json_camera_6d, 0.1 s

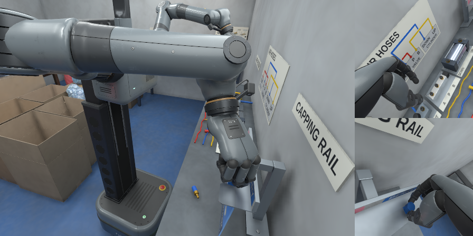R 116 125 381, -3 86 52, 29 50 -81, 5, tips 14 31 123, 25 60 124, 6 44 68, -13 41 60. L 272 -287 921, -4 86 51, -75 -37 56, 13, tips 17 -26 124, 25 -67 125, 6 -44 75, -13 -40 67. Base. Camera 1358, 3 -86 -51
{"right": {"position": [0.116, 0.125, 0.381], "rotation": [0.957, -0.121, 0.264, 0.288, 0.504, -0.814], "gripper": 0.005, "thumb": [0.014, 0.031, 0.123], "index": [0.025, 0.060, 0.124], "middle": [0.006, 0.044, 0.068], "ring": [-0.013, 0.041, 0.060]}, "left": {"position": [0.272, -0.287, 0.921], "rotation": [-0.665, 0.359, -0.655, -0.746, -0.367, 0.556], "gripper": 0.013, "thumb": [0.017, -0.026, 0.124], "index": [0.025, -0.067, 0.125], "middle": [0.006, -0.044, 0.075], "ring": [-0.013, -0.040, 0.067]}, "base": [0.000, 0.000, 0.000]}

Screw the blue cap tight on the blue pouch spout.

{"right": {"position": [0.115, 0.124, 0.382], "rotation": [0.991, 0.099, -0.095, -0.132, 0.501, -0.855], "gripper": 0.000, "thumb": [0.020, 0.046, 0.118], "index": [0.024, 0.046, 0.119], "middle": [0.006, 0.044, 0.066], "ring": [-0.013, 0.041, 0.059]}, "left": {"position": [0.272, -0.287, 0.922], "rotation": [-0.665, 0.358, -0.655, -0.746, -0.367, 0.556], "gripper": 0.013, "thumb": [0.017, -0.026, 0.124], "index": [0.025, -0.067, 0.125], "middle": [0.006, -0.044, 0.075], "ring": [-0.013, -0.040, 0.066]}, "base": [0.000, 0.000, 0.000]}
